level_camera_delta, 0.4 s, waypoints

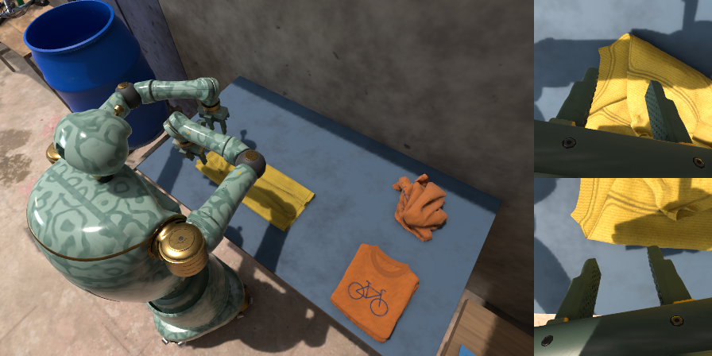R -341 923 663, 3 100 5, 92 -1 -38, 47. L -274 920 807, -3 100 -4, 93 1 -38, 47. Base. Camera 1020, -7 85 52, 100 8 0

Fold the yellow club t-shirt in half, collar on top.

R476525527508529496503 L512526499495529501503 B500500500
